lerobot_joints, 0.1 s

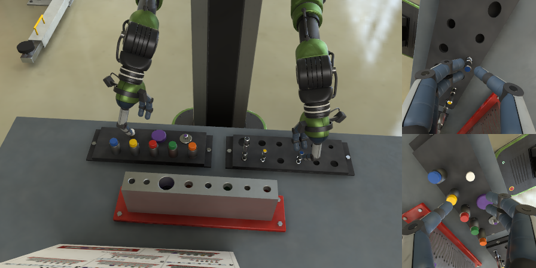R joints -4 -14 107 -21 -58 -147, 436 -231 106, 0 0 -100, -91 41 0, 55, tips 0 -36 146, 12 35 147, -12 35 147. L joints -2 -5 93 -16 -55 -153, 479 227 71, -6 -2 -100, 94 34 -6, 16, tips 0 17 145, 12 -16 147, -12 -16 147. Torso joints 762. Base. Camera 1093 -9 861, -64 -4 -77, -7 100 0
{"right_j1.pos": -3.6, "right_j2.pos": -13.9, "right_j3.pos": 106.5, "right_j4.pos": -20.7, "right_j5.pos": -57.6, "right_j6.pos": -146.6, "right_grip.pos": 43, "right_thumb_x.pos": 0.0, "right_thumb_y.pos": -36.4, "right_thumb_z.pos": 145.6, "right_index_x.pos": 11.5, "right_index_y.pos": 35.3, "right_index_z.pos": 146.8, "right_middle_x.pos": -11.5, "right_middle_y.pos": 35.3, "right_middle_z.pos": 146.8, "left_j1.pos": -2.1, "left_j2.pos": -5.2, "left_j3.pos": 93.5, "left_j4.pos": -15.6, "left_j5.pos": -54.8, "left_j6.pos": -153.0, "left_grip.pos": 13, "left_thumb_x.pos": 0.0, "left_thumb_y.pos": 17.0, "left_thumb_z.pos": 145.4, "left_index_x.pos": 11.5, "left_index_y.pos": -16.0, "left_index_z.pos": 146.9, "left_middle_x.pos": -11.5, "left_middle_y.pos": -15.9, "left_middle_z.pos": 147.2, "t1.pos": 762.0, "forward.pos": 0.0, "left.pos": 0.0, "turn_left.pos": 0.0}

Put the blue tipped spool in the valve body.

{"right_j1.pos": -3.6, "right_j2.pos": -13.8, "right_j3.pos": 106.5, "right_j4.pos": -20.7, "right_j5.pos": -57.6, "right_j6.pos": -146.6, "right_grip.pos": 44, "right_thumb_x.pos": 0.0, "right_thumb_y.pos": -36.6, "right_thumb_z.pos": 145.6, "right_index_x.pos": 11.5, "right_index_y.pos": 35.7, "right_index_z.pos": 146.8, "right_middle_x.pos": -11.5, "right_middle_y.pos": 35.7, "right_middle_z.pos": 146.8, "left_j1.pos": -2.2, "left_j2.pos": -5.0, "left_j3.pos": 91.4, "left_j4.pos": -16.0, "left_j5.pos": -53.1, "left_j6.pos": -152.2, "left_grip.pos": 6, "left_thumb_x.pos": 0.0, "left_thumb_y.pos": 12.0, "left_thumb_z.pos": 145.4, "left_index_x.pos": 11.5, "left_index_y.pos": -10.0, "left_index_z.pos": 145.9, "left_middle_x.pos": -11.5, "left_middle_y.pos": -9.9, "left_middle_z.pos": 146.2, "t1.pos": 762.0, "forward.pos": 0.1, "left.pos": 0.0, "turn_left.pos": 0.0}
